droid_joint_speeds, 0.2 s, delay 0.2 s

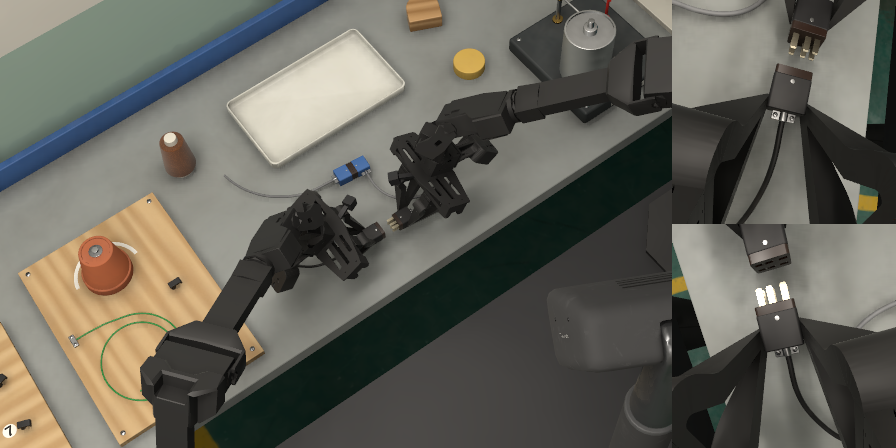R joints 46 17 102 22 45 125, 348 -98 38, 3 40 -92, 100 -4 1, 24. L joints 51 29 86 34 40 117, 355 -16 38, 0 -58 -81, -100 3 -3, 24. Camera -403 363 1540, 46 -21 -86, -55 -83 -10

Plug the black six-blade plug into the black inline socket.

[0.00, 0.00, 0.00, -0.01, 0.00, 0.00, 0.71, 0.00, 0.00, 0.00, 0.00, 0.00, 0.00, 0.71]
